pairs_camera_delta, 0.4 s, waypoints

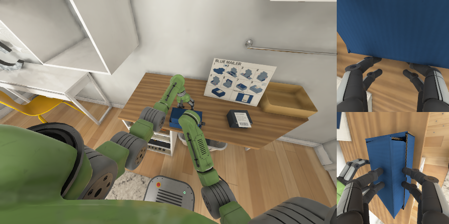R 128 57 742, 15 8 99, -18 98 -5, 40, tips 19 -28 146, 18 28 146, -18 28 146, -18 -28 146. L 145 -31 861, 36 61 70, -90 5 43, 50, tips 18 33 147, 18 -33 147, -18 -33 147, -18 33 147. Base. Camera 728, -3 -59 -81

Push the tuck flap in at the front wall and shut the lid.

R: position x=-1 y=+5 z=+1 rotation rx=-7.1 ry=-1.2 rz=+0.6 grip=-2 thumb thumb_x=+0 thumb_y=+1 thumb_z=+1 index index_x=+0 index_y=-1 index_z=+1 middle middle_x=+0 middle_y=-2 middle_z=+1 ring ring_x=+0 ring_y=+0 ring_z=+1 | L: position x=+0 y=+1 z=+0 rotation rx=-0.1 ry=-0.1 rz=-0.1 grip=+1 thumb thumb_x=+0 thumb_y=+0 thumb_z=+0 index index_x=+0 index_y=+0 index_z=+0 middle middle_x=+0 middle_y=+0 middle_z=+0 ring ring_x=+0 ring_y=+0 ring_z=+0 | base forward=+0 left=+0 turn_left=+0.0
